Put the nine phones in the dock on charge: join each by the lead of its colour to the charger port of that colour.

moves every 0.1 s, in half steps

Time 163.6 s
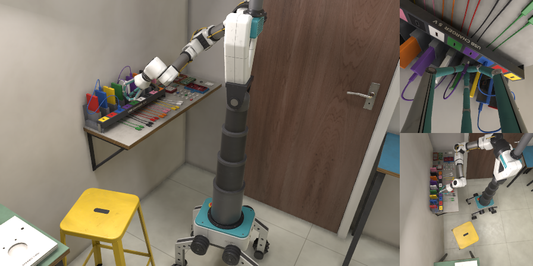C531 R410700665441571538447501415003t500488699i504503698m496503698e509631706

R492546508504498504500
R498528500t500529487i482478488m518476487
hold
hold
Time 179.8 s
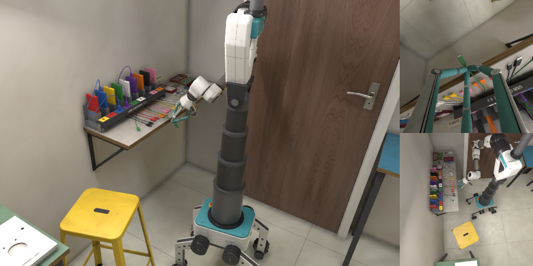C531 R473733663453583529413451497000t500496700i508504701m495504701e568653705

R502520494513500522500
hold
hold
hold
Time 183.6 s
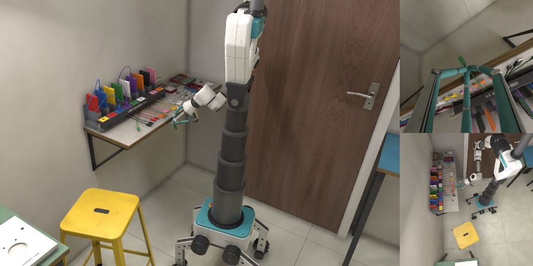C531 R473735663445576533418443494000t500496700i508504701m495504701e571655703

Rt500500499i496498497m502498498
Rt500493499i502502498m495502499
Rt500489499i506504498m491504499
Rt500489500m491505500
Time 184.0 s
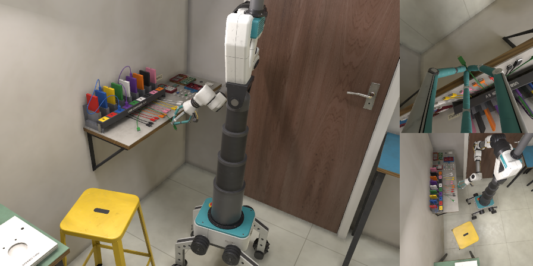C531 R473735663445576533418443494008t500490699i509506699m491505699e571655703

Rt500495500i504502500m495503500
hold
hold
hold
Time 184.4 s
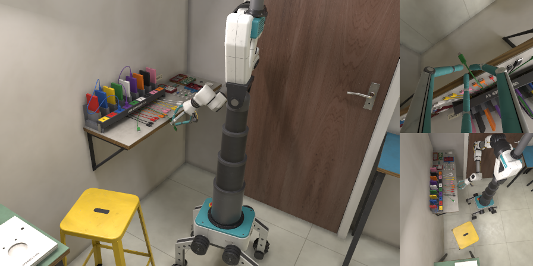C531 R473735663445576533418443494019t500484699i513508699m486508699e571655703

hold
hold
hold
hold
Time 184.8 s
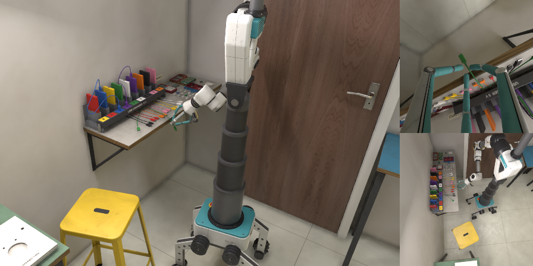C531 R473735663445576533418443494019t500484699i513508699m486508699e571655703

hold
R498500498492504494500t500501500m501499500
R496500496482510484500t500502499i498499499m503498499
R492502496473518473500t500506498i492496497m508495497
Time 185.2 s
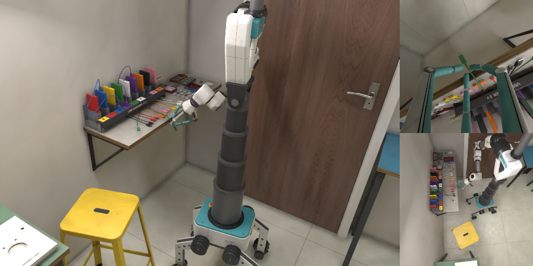C531 R473736663448579531416446498017t500485699i513508699m487507699e570655703

R490504496463524465500t500499500i500500501m501500500
R488502496459534459500t500502500i497498500m503498499e452494511
R488500498457540457500t500498502i503501502m497502502
R486494498459544459500t500502500i497498499m502498500
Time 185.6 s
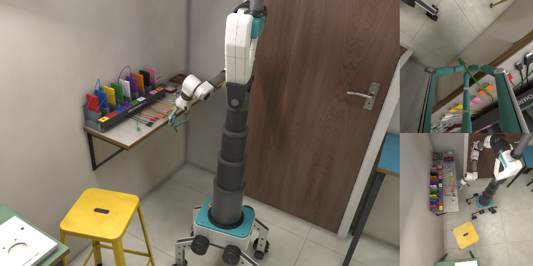C531 R472738663471594519409467523010t500487699i510506699m491505698e563655704

R490494500463544463500t500499501i502501501m497501501
R492494500471538469500
R496494500479528475500t500502501i499500501m501500501
R496494500486518486500t500505500i496498500m504498500
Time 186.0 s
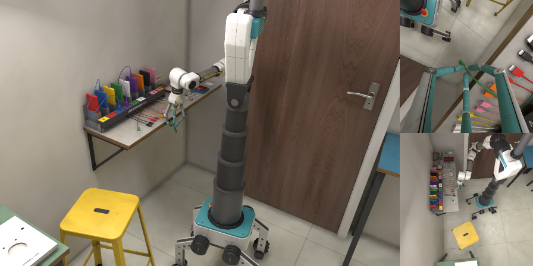C531 R472738662492600505413491548013t500487700i511506700m489506699e556655704

R500496500494508492500t500506500m504498500
Rt500506500i496497500m505497500
Rt500506500i496497500m504498500
Rt500507499i496497500m504498500
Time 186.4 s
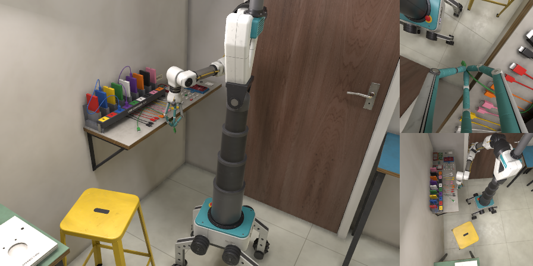C531 R472737662496600502414495551002t500493700i507504700m493504700e555655703

Rt500507499i494497499m506497499
Rt500507499i494496499
Ri493496499m507496499
hold
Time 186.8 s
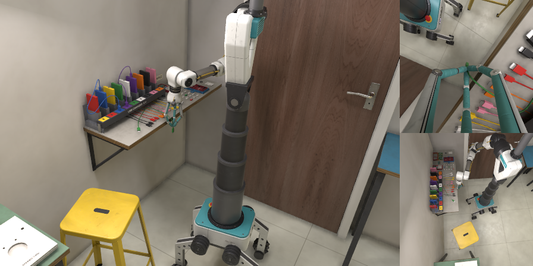C531 R472737662496600502414495551001t500495701i506504701m493504701e555655703

Ri495496498m505496498
Rt500511496i489493495m511493495
R502496496t500515494i484491493m515491493
R504488496i485491493
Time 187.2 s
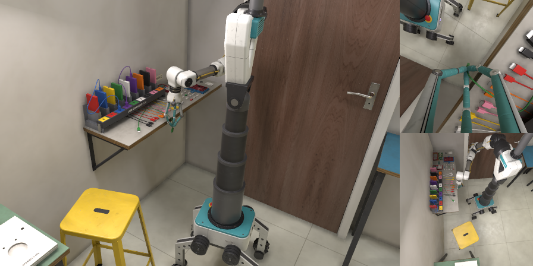C531 R472737662496600502414495551000t500496701i506503701m494504701e555655703

R508476494
R512470492
R512468492
R510476494
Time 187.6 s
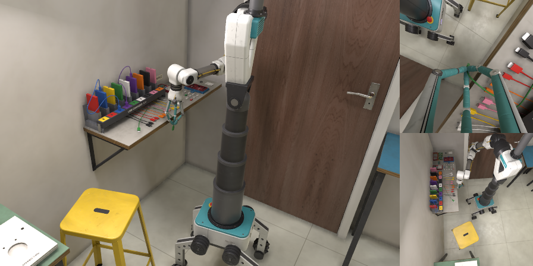C531 R473733661495600502414495551000t500496701i505503701m494504701e555655704

hold
hold
hold
hold
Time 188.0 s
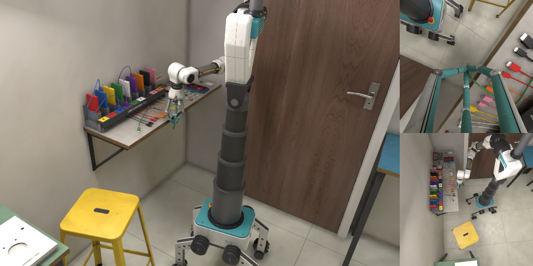C531 R474732661496600502414495551000t500496701i505503701m494504701e556654705

hold
R494504500
R488512504
R482516508
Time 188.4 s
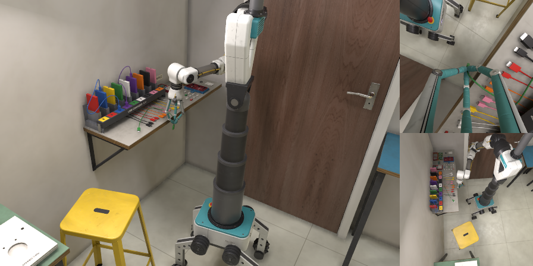C531 R474732661496600502414495551000t500496701i505503701m494504701e555654704

R482516508
R488510506t500508496i491494495m510494495
Rt500497497i501500497m500499497
Rt500490498i507504498m494503498
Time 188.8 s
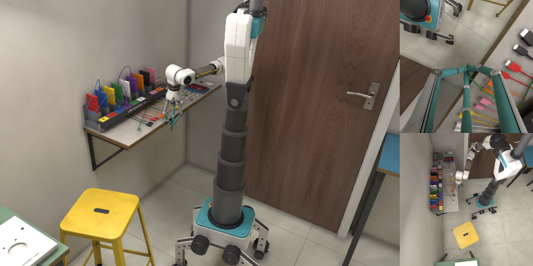C531 R471735663496600502414495551000t500495700i506503700m494504700e554655704

Rt500488499i508505499m492504499
Rt500492501i507505501
Ri504502501
Ri502502501m498502500
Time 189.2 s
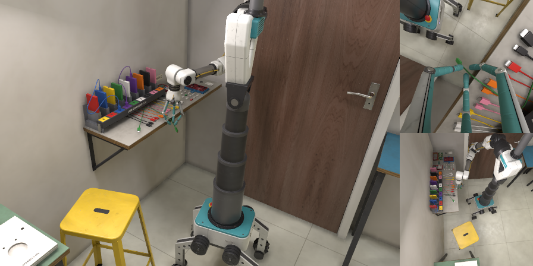C531 R471735663496600502414495551018t500484700i513507699m487507699e554655704

Rm498502501
hold
hold
Ri501502501m499503501
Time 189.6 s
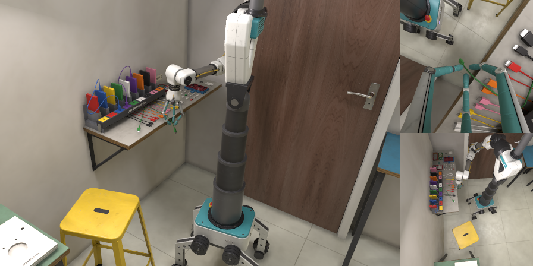C531 R471735663496600502414495551018t500484700i514507699m486507699e554655704

hold
hold
Ri501502500m500503500
Rt500502500i499501500m501502500
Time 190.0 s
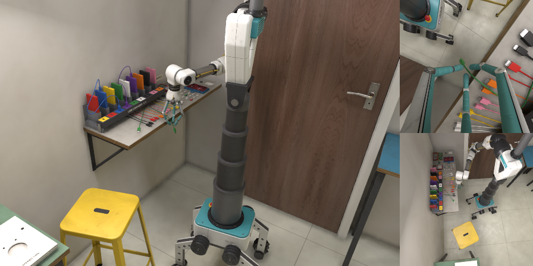C531 R471735663496600502414495551019t500484700i514507700m486507700e554655704

R500506496500500498500t500504499i495498499m505498499
R502514494498500496500t500508497i490495496m510495496
R506522490496500494500t500501500i499500500m501500500
R508526490496500492500t500498501
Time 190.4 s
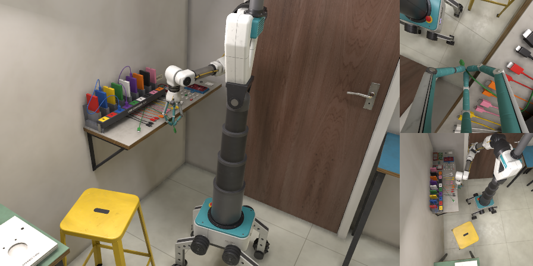C531 R471737662497600502414497551005t500490698i507504697m493504697e553655703

R508520490496500494500
hold
R502502496
Rt500501500i499500500m501500500
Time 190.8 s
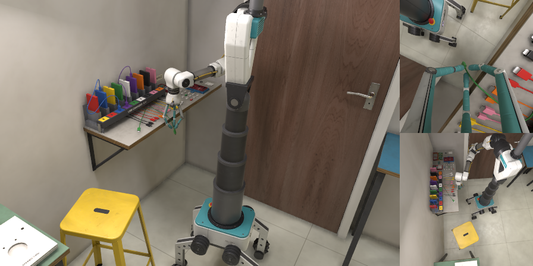C531 R472740661500600500414500551014t500487699i511506699m488506699e553656702

Rt500505500i496498500m504498500
hold
Rt500505500i496498500m504498500
Rt500505500i496498500m504498500
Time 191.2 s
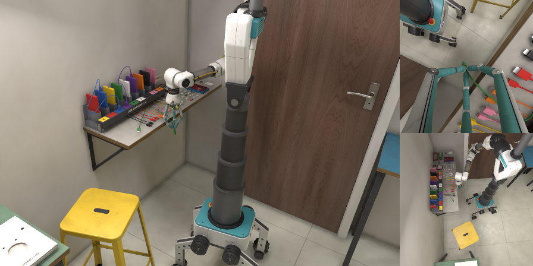C531 R472740661500600500414500551005t500492699i508504699m492504699e553656702

Rt500505500i496498500m504498500
Rt500506500i496497500m504497500
Rt500506500i495497500m505497500
Rt500507499i494496499m506496499
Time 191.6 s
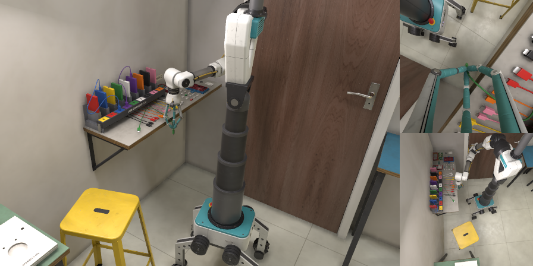C531 R472740661500600500414500551001t500494701i506504701m493504701e553656702

Ri493495499m507495499
Rt500507497i494496497m506496497
Rt500511496i489493495m511492495
Rt500515494i485491493m515490493
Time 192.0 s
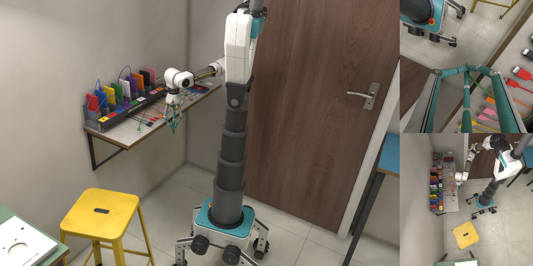C531 R472740661500600500414500551000t500495701i506504701m494505701e553656702

R504490496
R508480494
R512470492e506488514
R512466492e506486516
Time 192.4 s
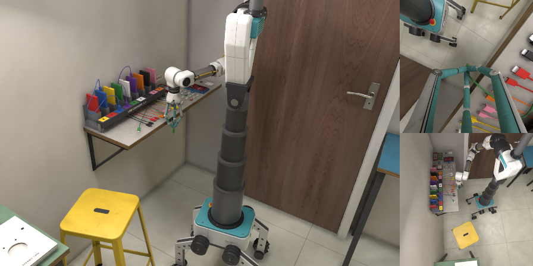C531 R473737661500600500414500551000t500496701i505503701m494505701e553656703

R510474492
R506484494
hold
hold
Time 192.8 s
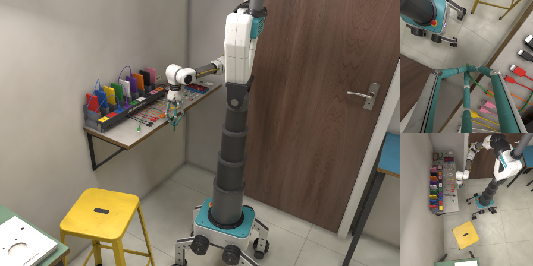C531 R474734660500600500414500551000t500496701i505503701m494505701e554655704

hold
R502478496506496506500t500516494i483490492m518488492
R504454494510490512500t500523490i475485487m526484487
R508424492517480522500t500526488i471483484m530481484
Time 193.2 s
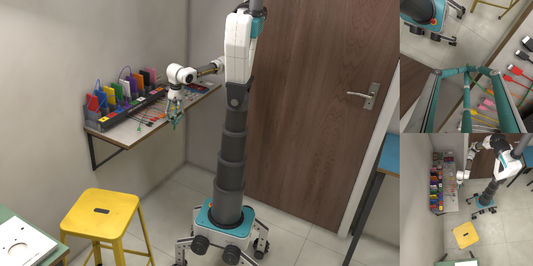C531 R474732660497600502413497549000t500496701i505503701m494505701e554654705

R508402492521474527500
R498386492522468521500
R484378494518464508500m530481484
R464378497514460496500
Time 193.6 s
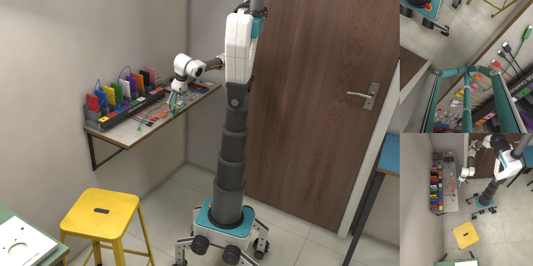C531 R473714660484598512407481532000t500496701i505503701m494505701e555651708

R450380499510458492500e414464520
R438384501508456494500
R434386502506454500500
R432390502506452504500
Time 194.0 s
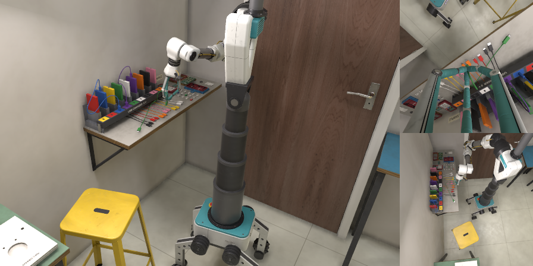C531 R464695660483598513402482507000t500496701i505503701m494505701e540645711

R430390502506452506500e435434530
R428390502506452502500e423404540
R426390502506454496500e413374546
R426390504506456492500e411354542
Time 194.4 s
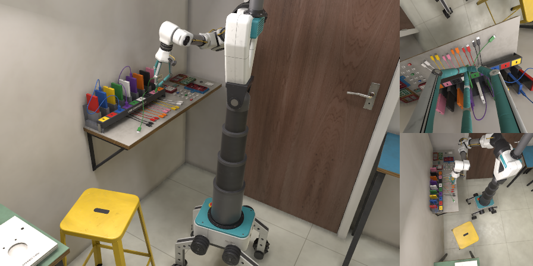C531 R453679661479597511404481482000t500496701i505503701m494505701e526631716

R426390504506456488500e417356530
R424390504506456488500e424360516
R420394506506454488500e432388500
R412404510504456488500e436396491
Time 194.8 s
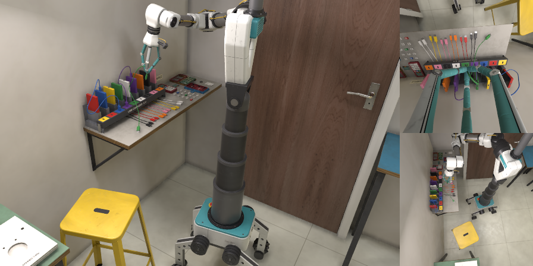C531 R438659663483598510412489454000t500496701i505503701m494505701e512608719

R402416516504456488500e438410481
R391434523504458488500e437424471
R383452529504460488500e437448461
R379472533502464488500e431464448
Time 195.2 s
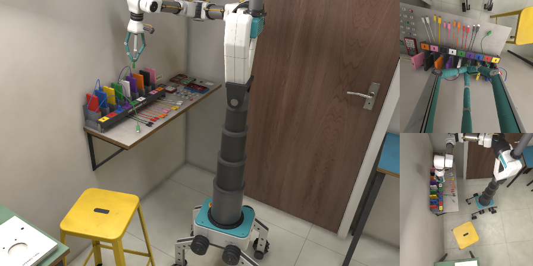C531 R423648666488599508424496436000t500496701i504504701m494505701e500595714

R379490535502466490500e435474444
R387518535502470490500
R401546532504474492500
R431576522504482496500
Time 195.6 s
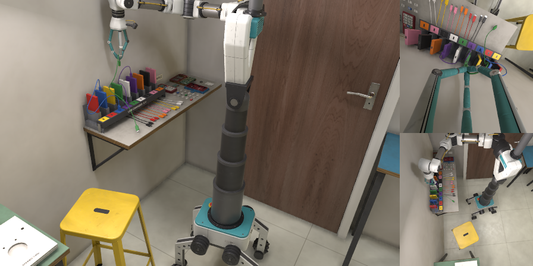C531 R401649673494600507439502421000t500496701i504504701m494505701e488591704

R462592515
R486588508
R496568502
R500540498
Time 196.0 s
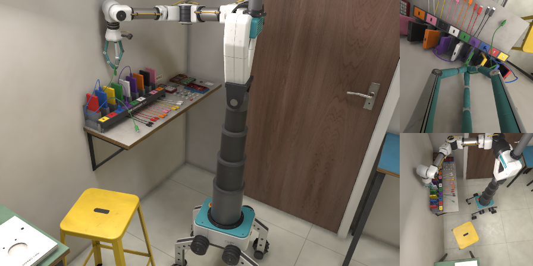C531 R396663675495600508442503419000t500496701i504504701m494505701e486598700

R502518496
R502506496
hold
hold
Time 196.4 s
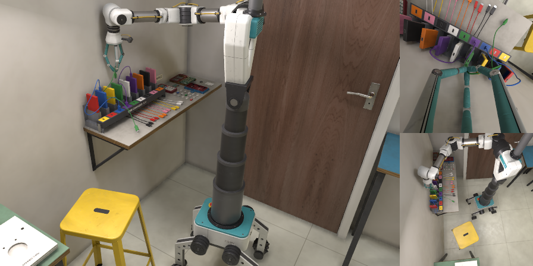C531 R396666675494600508442503419000t500496701i504504701m494505701e487599700

hold
R504496496500510504500
R508496494500524510500
R514496492500540520500
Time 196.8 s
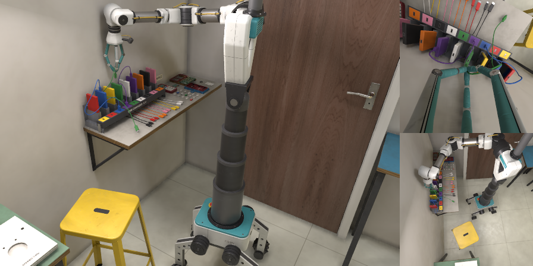C531 R396666675491599508436501423000t500496701i504504701m494505701e488600701

R518498490497552524500e535516535
R516500492495564522500e529518527
R510502492490572516500
R502504496484574504500
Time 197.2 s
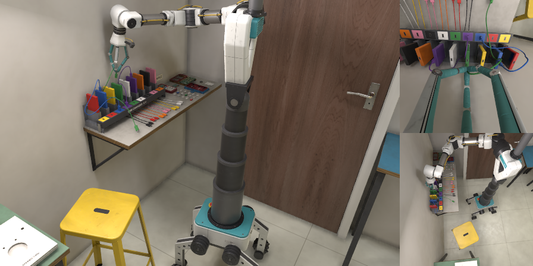C531 R398666674483598510413490452000t500496701i504503701m494505701e492603706

R494508502478570493500
R492510504476562487500
R492510504478550485500
R496516502486534490500
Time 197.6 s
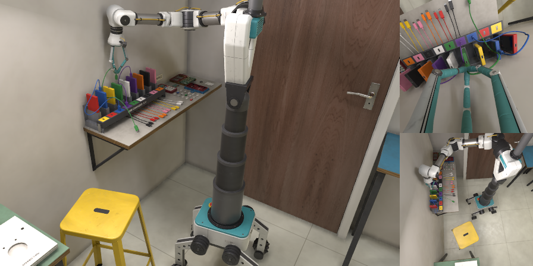C531 R397668675491600503402492483000t500496701i504503701m494505701e490605703

R498520498492520494500
R500518498496510498500
hold
hold
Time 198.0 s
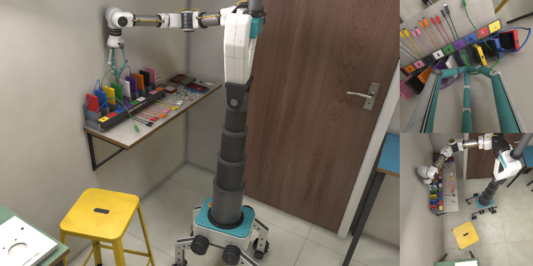C531 R397671675494600499400494493000t500496701i505503701m494505701e489607701

hold
hold
hold
hold
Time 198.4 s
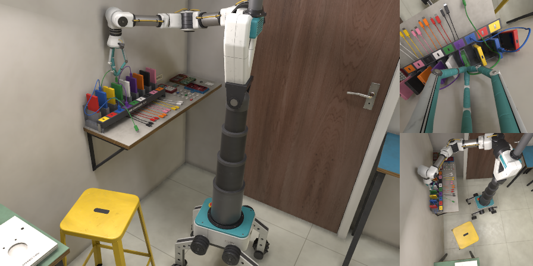C531 R397671675494600499400494493000t500496701i505503701m494505701e489607701

R504496496
hold
hold
hold
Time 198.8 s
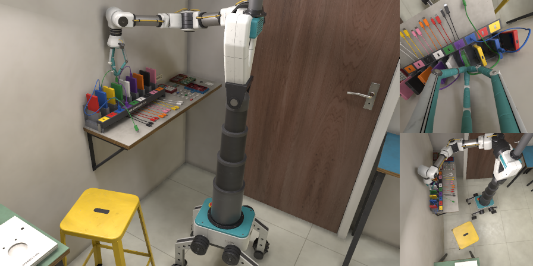C531 R397671675494600499400494493000t500496701i505503701m494505701e489607701

hold
R500500496502496500500t500523490i474484486m527483486
R500502496502494500500t500522490i476485487m525484487
R500504494502494500500t500521491i477486488m524485488
R500506496t500520492i478487489m523485489
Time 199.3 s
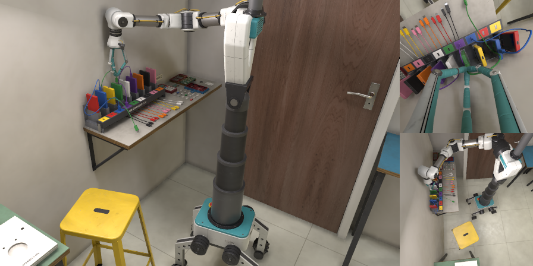C531 R397672675494600500401494490000t500496701i505503701m494505701e489607701

R502506496t500519492i479487489m522486489
R502506498i480487490m521486490
R500504496506500502500
R498502496512498504500t500518492i480488490
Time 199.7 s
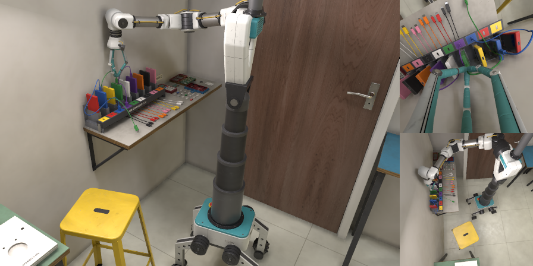C531 R397673675494600501401494490000t500496701i505504701m494505701e489607701

R494502498510490506500
R492502502506484504500t500518493
R496500502502490502500i481488491m520487491
R502500498502502500500
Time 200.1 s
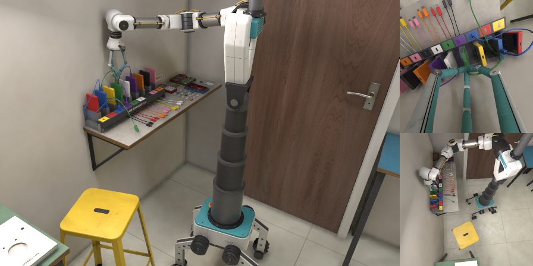C531 R395673675491599504402492484000t500496701i505503701m494505701e489607701

R512500490500518500500
R518502484500528500500
R514502488500520500500
R506502494500506500500
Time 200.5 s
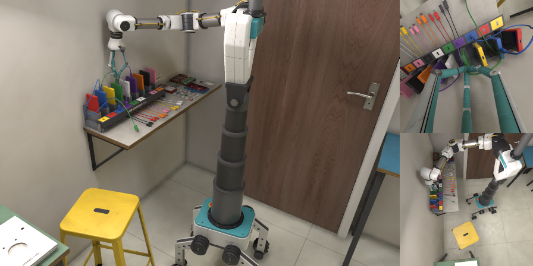C531 R397673674491599506401492494000t500496701i505503701m494505701e490608701

R498502502500494500500
R494502504500488500500
hold
hold
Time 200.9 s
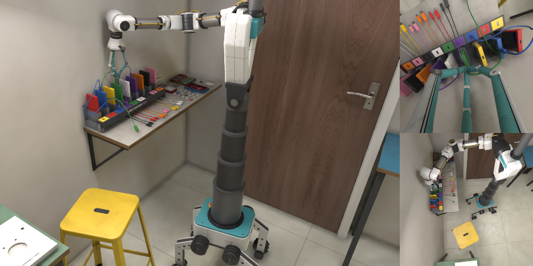C531 R396673674491599505401491490000t500496701i505503701m494505701e490608701

hold
hold
R500506498
R500508498
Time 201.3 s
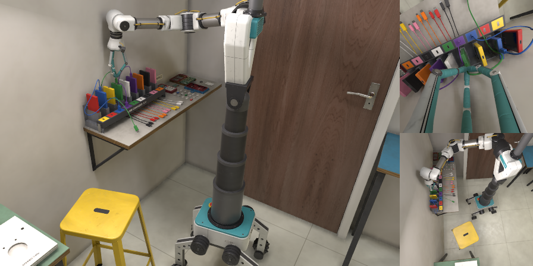C531 R396673675491599505401491489000t500496701i505503701m494505701e490608701

R500512498
R502514498
R502516498e500500500
R502518498
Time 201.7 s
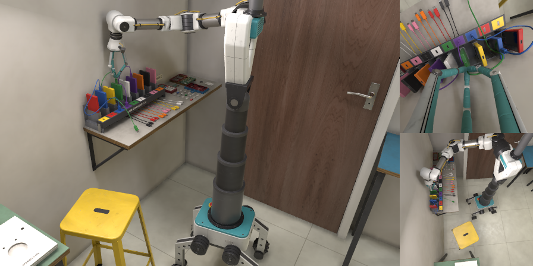C531 R396674675490599505401491489000t500496701i505504701m494505701e489608701

R502518498
R504520498
R504520498
R504520498
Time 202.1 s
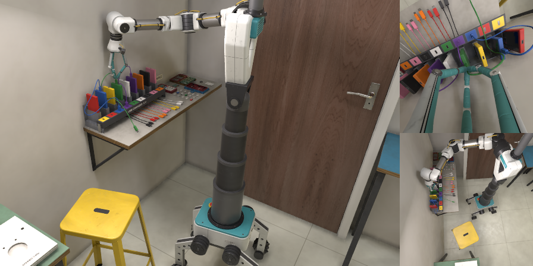C531 R396675675490599505401491489000t500496701i505504701m494505701e490608701

hold
hold
hold
hold
